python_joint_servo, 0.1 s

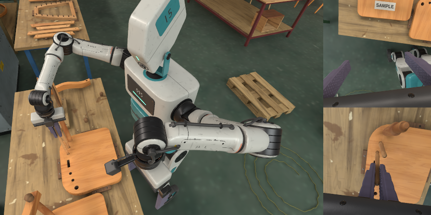R joints 108 38 -117 94 -77 75 -23, 492 -208 236, 0 -1 -100, -96 28 0, 9. L joints -8 131 34 100 135 -101 30, 354 336 519, 0 0 -100, 0 -100 0, 128. Torso joints 395. Base. Camera 498 508 1111, -47 -48 -74, -78 62 9
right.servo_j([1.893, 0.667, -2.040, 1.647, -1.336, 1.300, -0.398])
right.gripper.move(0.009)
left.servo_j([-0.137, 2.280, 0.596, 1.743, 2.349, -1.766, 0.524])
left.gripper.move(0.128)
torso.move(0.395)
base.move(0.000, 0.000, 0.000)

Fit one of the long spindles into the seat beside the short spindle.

right.servo_j([1.864, 0.666, -2.051, 1.647, -1.360, 1.270, -0.394])
right.gripper.move(0.000)
left.servo_j([-0.141, 2.284, 0.597, 1.739, 2.350, -1.765, 0.523])
